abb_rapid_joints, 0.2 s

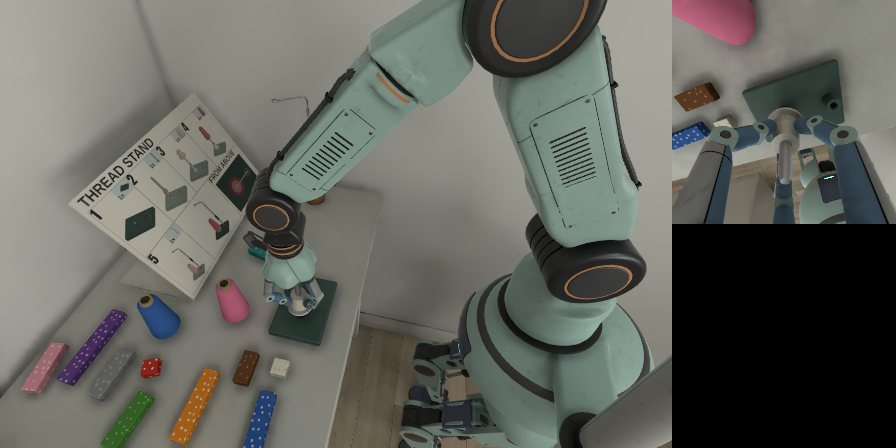R joints -15 19 114 -1 41 149, 400 116 86, -3 1 -100, -69 -73 1, 26, tips 0 -18 146, 18 11 146, -21 12 146. Torso joints 271. Base. Camera 209 419 668, 23 -64 -73, -94 -33 -1
MoveAbsJ [-14.9,19.0,114.2,-1.3,40.6,149.2], vmax, fine, tool0;
g_MoveTo 26.5;
Set_thumb [0.0,-18.0,146.0];
Set_index [18.3,10.6,146.3];
Set_middle [-21.2,12.3,146.2];
Set_torso [270.6];
Set_base [0.0,0.0,0.0];

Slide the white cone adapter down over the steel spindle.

MoveAbsJ [-14.9,21.2,115.0,-1.4,37.5,149.3], vmax, fine, tool0;
g_MoveTo 11.5;
Set_thumb [0.0,-9.6,142.4];
Set_index [5.0,5.4,140.7];
Set_middle [-7.3,5.6,139.8];
Set_base [-0.1,-0.1,0.0];
